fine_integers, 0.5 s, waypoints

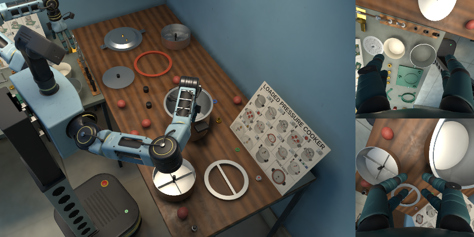R 450 -298 236, 0 1 -100, 92 40 0, 26, tips 19 -21 131, 19 21 130, -19 21 130, -19 -21 131. L 290 444 300, 0 0 -100, 0 -100 0, 112, tips 19 66 131, 19 -66 131, -19 -66 131, -19 66 131. Base. Camera -107 -887 1282, 40 47 -78, 76 -65 0
45031,-29799,23585,-17129,-26232,-128,2600,1857,-2107,13063,1857,2112,13050,-1857,2112,13050,-1857,-2110,13050,28991,44371,30042,31390,-1,-23,11170,1858,6609,13105,1857,-6616,13100,-1857,-6616,13100,-1857,6611,13103,0,0,0

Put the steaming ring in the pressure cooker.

47340,-49201,11828,-24157,-20083,60,2942,1857,-2307,13163,1857,2253,13124,-1857,2253,13124,-1857,-2310,13150,28995,44341,30055,31407,-2,-15,11170,1858,6609,13105,1857,-6616,13100,-1857,-6616,13100,-1857,6611,13102,4,-6,1
